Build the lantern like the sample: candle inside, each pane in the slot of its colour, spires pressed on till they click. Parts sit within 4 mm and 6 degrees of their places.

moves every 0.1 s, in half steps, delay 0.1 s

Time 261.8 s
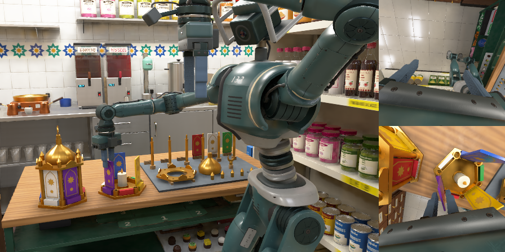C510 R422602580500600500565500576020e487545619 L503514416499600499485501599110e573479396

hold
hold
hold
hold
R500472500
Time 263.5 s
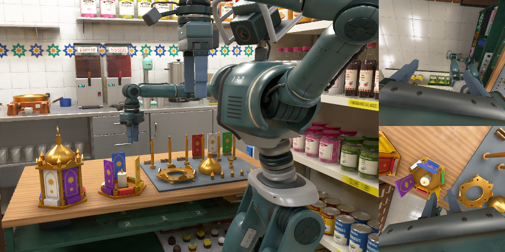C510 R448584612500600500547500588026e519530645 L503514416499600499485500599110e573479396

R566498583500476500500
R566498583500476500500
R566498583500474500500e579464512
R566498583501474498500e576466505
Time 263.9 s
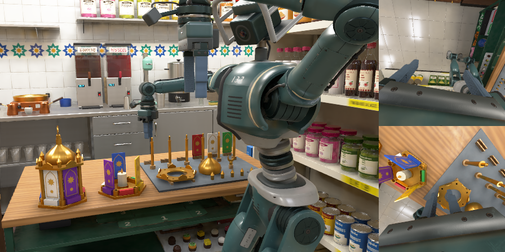C510 R461584628500600500532500595026e533522648 L503514416499600499485500599110e573479396

R566498583500474500500e569468500
R565500584500474500500
R566500583500474500500
R566500583501474498500
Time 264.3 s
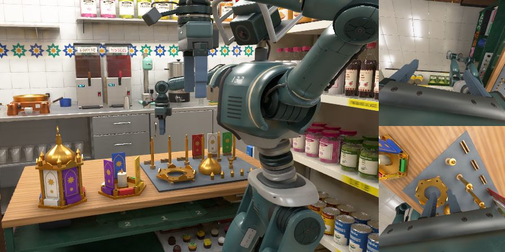C510 R476583647500600500512500599026e550515649 L503514416499600499485501599110e573479396

R566502583501474498500
R566504583500474500500
R566504583502476501500
R566506583502478501500
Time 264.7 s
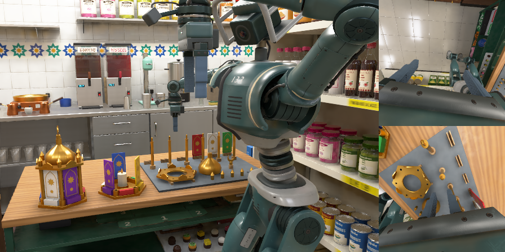C510 R492584667500600500490500599026e563510646 L503514416499600499485501599110e573479396

R566508583500480500500
R566510583501482498500
R564514582501484498500
R557520573500488500500
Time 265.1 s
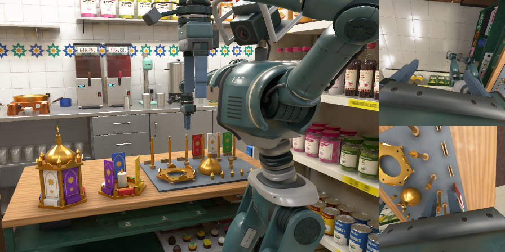C510 R507586686501600500476500597026e566510645 L503514416499600499485500599110e573479396

R547526560500490500500
R533530541
R520528525502496501500
R508518512
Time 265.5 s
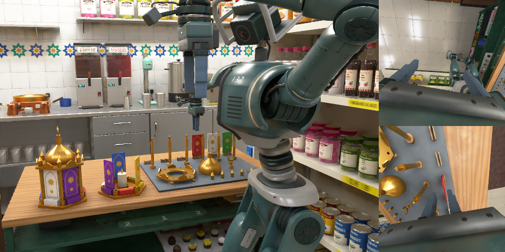C510 R516591697500600499470501595026e565513646 L503514416499600499485500599110e573479396

hold
hold
hold
R500512500501502498500
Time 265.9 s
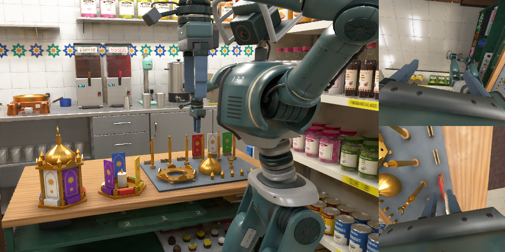C510 R517594698500600500469500595026e565514646 L503514416499600499485500599110e573479396

R500524500
R500530500
R500534500
R500530500
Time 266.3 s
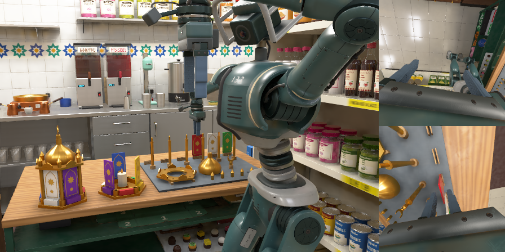C510 R517599698501600500470500595026e563516647 L503514416499600499485501599110e573479396

R500522500
R500512500
hold
hold
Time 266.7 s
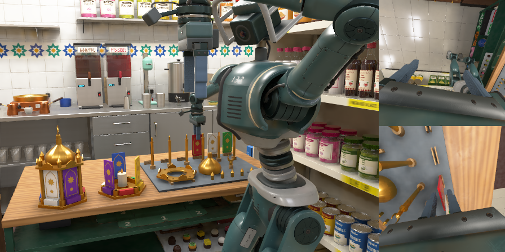C510 R517603698501600500470500595026e562517647 L503514416499600499485501599110e573479396

R500500500500500500474
hold
hold
hold
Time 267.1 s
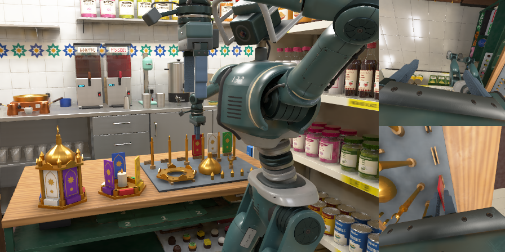C510 R517603698501600500470500595007e562517647 L503514416499600499485501599110e573479396

hold
hold
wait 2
R500472500
R499442497
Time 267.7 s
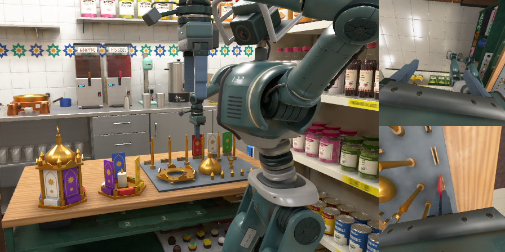C510 R517603698501600500470500595003e562517647 L503514416499600499485501599110e573479396

R498420495
R494408489
R487402480e522476489
R480404468
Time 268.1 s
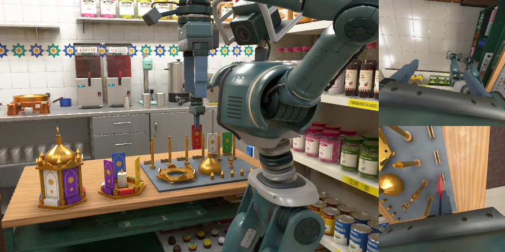C510 R516584696501600500470500595003e568510644 L503514416499600499485501599110e573479396

R472412457
R464420445
R457430435
R454440428
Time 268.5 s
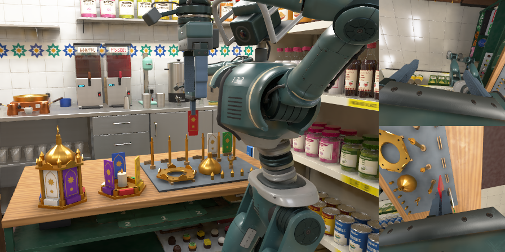C510 R510566688501600501470500595003e570506643 L503514416499600499485501599110e573480396

R451450422
R448460419498498499500
R446468416
R444474415
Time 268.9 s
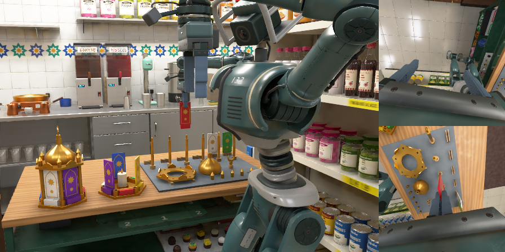C510 R498554669501600501469500595003e567502642 L503514416499600499485501599110e573480396

R444482413
R444486413
R443490412
R443494412499498502500
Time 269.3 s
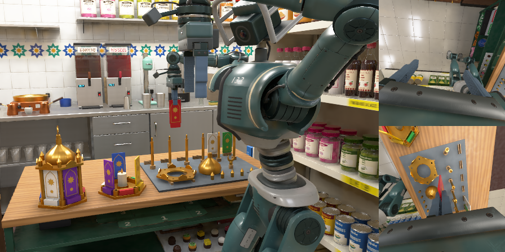C510 R486550649501600501469500595003e558503645 L503514416499600499485501599110e573480396

R443496412
R443498412e418548517
R443500410
R446500416
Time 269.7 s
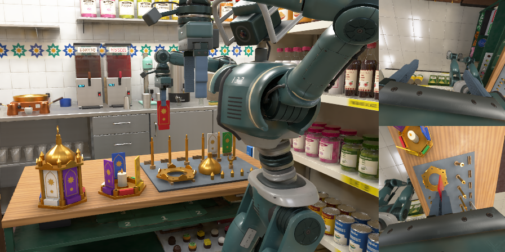C510 R473549629500600501468499595003e540513648 L503514416499600499485501599110e573479396

R461500441
R479500468
R487500478e468526494
R487500480e473510493 Le499498502
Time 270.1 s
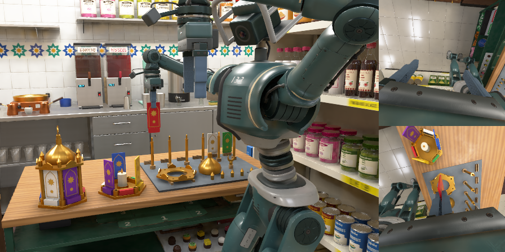C510 R465549618500600501469499595003e527525647 L503514416499600499485501599110e573479396

R485500479500498500500e474504496
R486498477e474504494
R486500477e474502494
R486502477e475500492 Le500498500
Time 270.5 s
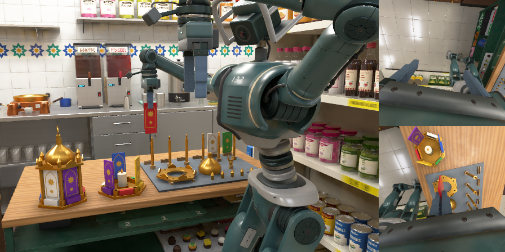C510 R463549614500600501468499595003e522525646 L503514416499600499485501599110e573479396

R470502456e455500484 Le499500502
R454502428e426502470
R444502413e411502458
R443504410e417492454
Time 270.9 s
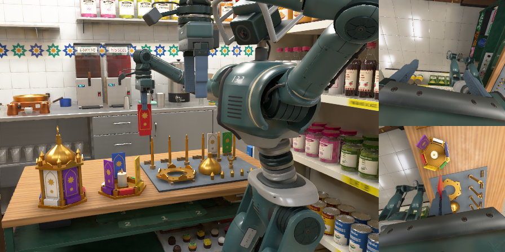C510 R454549601500600501468499595003e507526639 L503514416499600499485501599110e573479396

R446506414498498499500e430478455 Le500498500
R450510420e441470455 Le499500502
R457512435e452480459
R468516451e465496469
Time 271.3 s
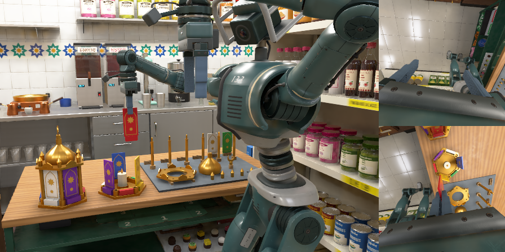C510 R443551582501600501467500594003e493521629 L503514416499600499485501599110e573479397

R481546471499500502500e483512484
R493580491e501526503
R498598499e510536508
R500602500e510534508
